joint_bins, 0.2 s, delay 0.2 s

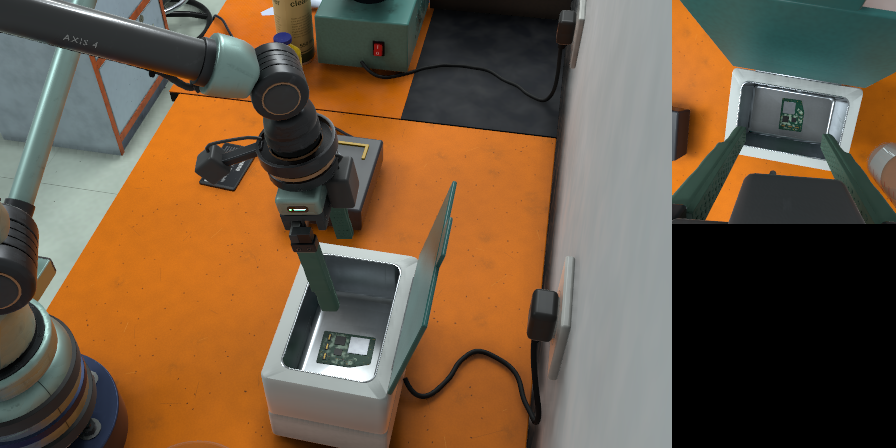R joints -27 -8 127 52 23, 304 154 959, 14 7 -99, 8 -100 -6, 80. Camera 462 -348 1567, -20 66 -72, 97 24 -5

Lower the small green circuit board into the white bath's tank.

128 127 128 128 129 254
